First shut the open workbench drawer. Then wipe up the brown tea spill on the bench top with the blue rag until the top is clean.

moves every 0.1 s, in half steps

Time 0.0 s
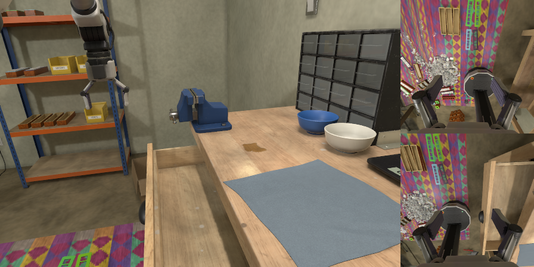C521 R428547435500600500598500518096e440450369 L306547412500600500598500518096e318450346

R501500496500500500460 L501500498
R508516486502500494460
R521538469504500487460
R535564450505500476460 L501502496
R545578436506500471460
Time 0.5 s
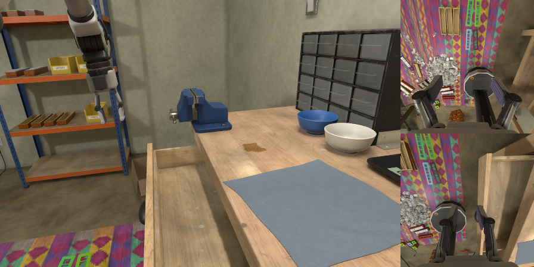C521 R433555429511599502598489518036e439449369 L306547412500600500598500518096e318450346

R550588429507500467460
R550590427508500465500
R547594432507500462500
R542602439507500462500
R532610455507500460500
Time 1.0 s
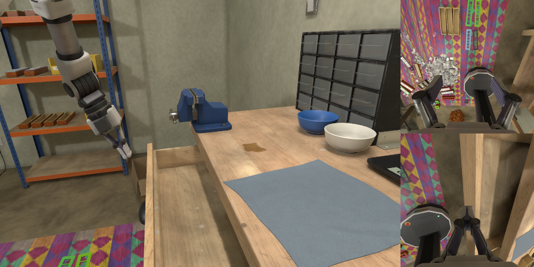C521 R444578413539592507590461517000e431458370 L306547412500600500598500518096e318450346

R522618473507500460500
R516614488509500461500
R516600496508500465500
R524574503509500469500
R534550506507500475500
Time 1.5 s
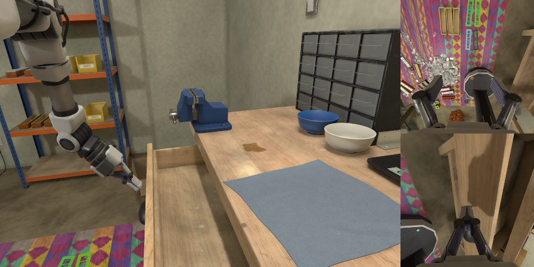C521 R448601411563576511575436514000e424486374 L306547412500600500598500518096e318450346

R541530508506498481500
R546516507504498485500
R536510504503500488500
R526506503
hold
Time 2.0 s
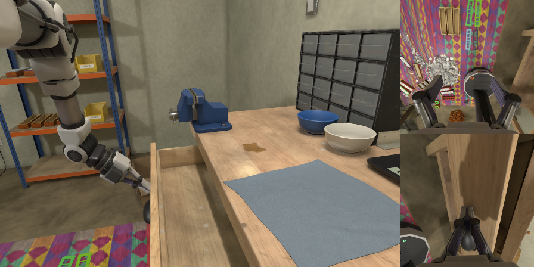C521 R455604413571570513568428513000e426495375 L305547412500600500598500518096e318450346

L504500499
hold
R516506501501500498500
R542508506503500490500
R573510513504500480500
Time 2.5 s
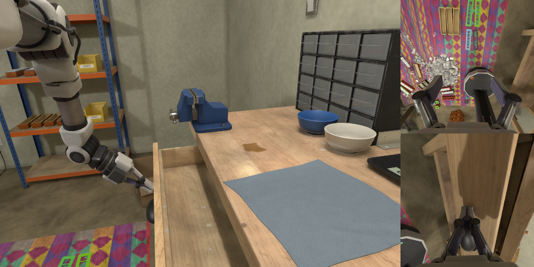C521 R458604413573567514565425512000e427496375 L305547412500600500598500518096e318450346

R599512518505500474500
R611514519506500471500
R613514520506500471500
R613512520506500473500
R611510519504500478500
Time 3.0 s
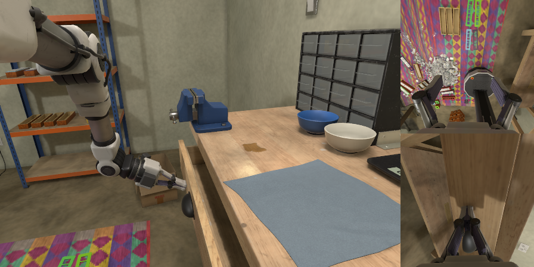C521 R482606418586547516547412509000e440508376 L306547412500600500598500518096e318450346

R607508518504500485500
R599506516503500488500 L504500499
R587504515
R566502511
R550502506
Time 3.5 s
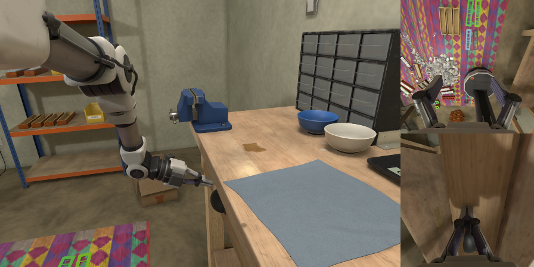C521 R500607421589541517541409508000e452514376 L306547412500600500598500518096e318450346

R540502505501500498500
R538502505
R538502505
R536502504
R529502502
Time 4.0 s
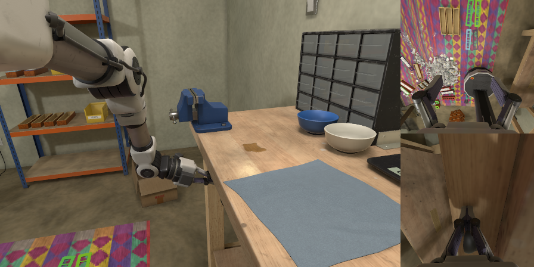C521 R508607423590540517540409508000e456516376 L306547412500600500598500518096e318450346

hold
hold
R511502499 L501500496
R513502499
R516502501
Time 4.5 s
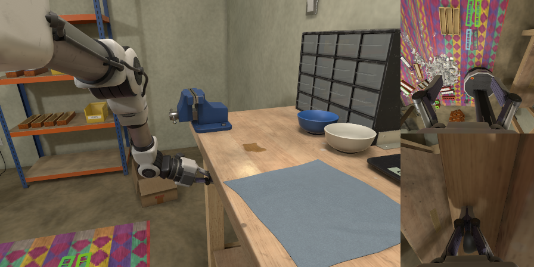C521 R508607423590541517540409508000e457516376 L306547412500600500598500518096e318450346

hold
hold
hold
R488496490500500508500
R458492480497500516500
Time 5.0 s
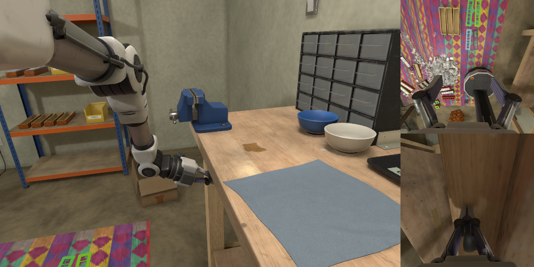C521 R507606422588543517543410508000e457515376 L306547412500600500598500518096e318450346

R422482467495500524500
R403472460494500527500
R412446458491502533500 L497502497
R431424457488504536500 L497502497
R464404460483506537500 L503500497
